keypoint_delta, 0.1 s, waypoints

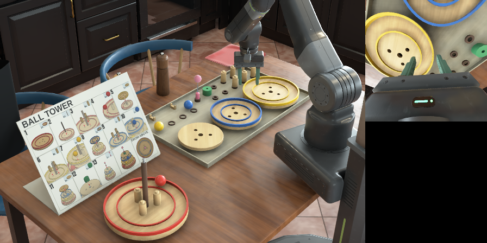R 251 1081 1939, 5 100 0, -100 5 7, 54. Base. Camera 1152, 0 55 84, 100 1 0

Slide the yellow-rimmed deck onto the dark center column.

R500500500 B500500500
